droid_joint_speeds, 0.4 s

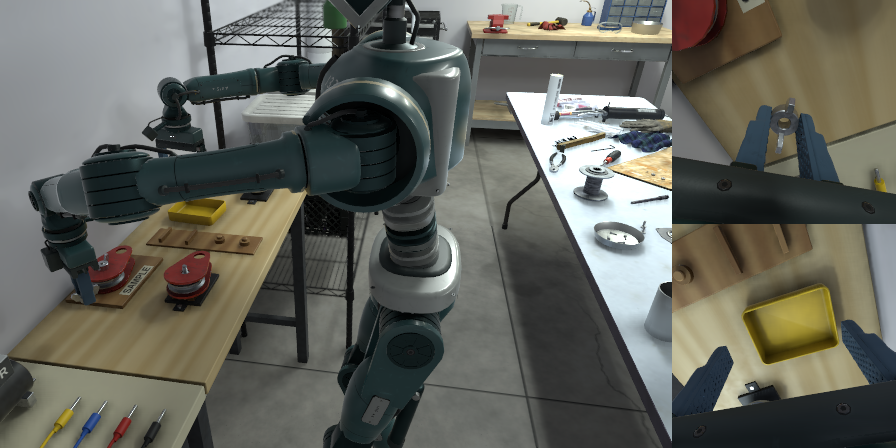R joints 77 37 -80 73 -101 89 -46, 562 -241 143, 0 0 -100, 99 -16 0, 100. L joints 87 26 -111 64 -82 69 -89, 574 193 83, 0 0 -100, -81 59 0, 24. Torso joints 483. Base. Camera -27 864 669, 15 -86 -49, -98 -17 0

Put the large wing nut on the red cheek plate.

[0.00, 0.00, 0.00, 0.00, 0.00, 0.00, 0.00, 0.09, 0.28, 0.06, -0.05, 0.91, -0.09, 0.03, 0.82, 0.99, -0.002, 0.000, 0.000, 0.000]
